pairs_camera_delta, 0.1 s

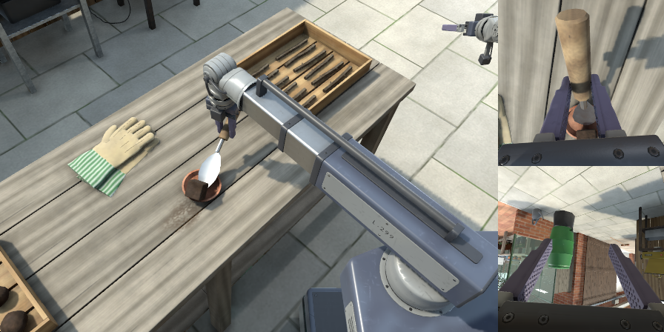R 651 -426 1248, -3 -35 94, -100 -1 -4, 80. L -62 -95 1106, 1 49 87, 89 39 -23, 25. Camera 1761, 4 -57 -82

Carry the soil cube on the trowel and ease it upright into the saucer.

R: position x=+0 y=+0 z=+0 rotation rx=+0.0 ry=-0.1 rz=+0.0 | L: position x=+3 y=-5 z=+4 rotation rx=-0.4 ry=-0.2 rz=+0.1 grip=-25
